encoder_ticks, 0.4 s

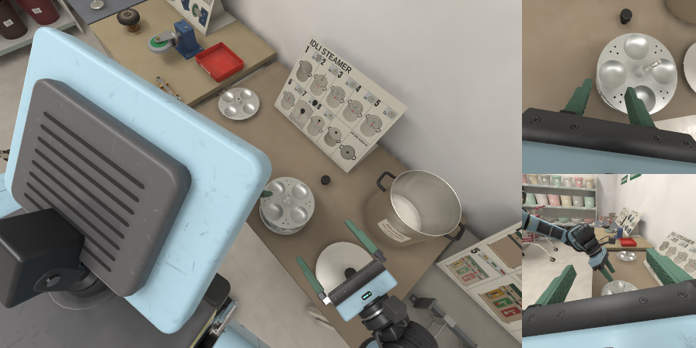R joints 23 44 37 135 -58 70 -46, 353 -273 352, 39 92 -7, 89 -36 28, 110. L joints 82 11 -67 114 -144 93 50, 467 -61 138, 48 -33 -81, -56 -83 1, 52. Torso joints 424. Base. Camera 207 -203 852, 36 22 -91, 55 -83 2
2314,2545,2473,3586,1387,2846,1528,110,2982,2178,1283,3351,406,3108,2612,52,424,0,0,2048

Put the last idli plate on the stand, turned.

2314,2545,2473,3586,1386,2846,1529,110,2973,2255,1331,3293,382,3095,2644,52,424,0,0,2048
